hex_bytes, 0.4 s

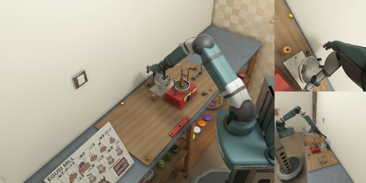R 42 1212 1337, 18 94 28, -84 0 54, 96, tips 15 -30 112, 21 124 112, 4 124 114. Base. Camera 1378, -6 71 70, 100 8 0

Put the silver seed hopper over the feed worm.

7488089848207F7859000800800800800800800800800800800800800
